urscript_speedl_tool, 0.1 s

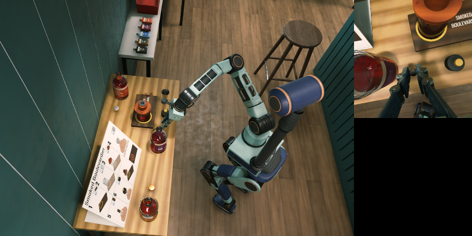R 34 1385 858, -37 93 1, 3 -1 100, 17. Base. Camera 2330, 6 84 54, 100 -7 0

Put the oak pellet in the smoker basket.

speedl(in_tool([0.169, 0.068, -0.131, -0.13, -0.04, 0.33]), a=5)
rq_move(255)
set_base([0.000, 0.000, 0.00])
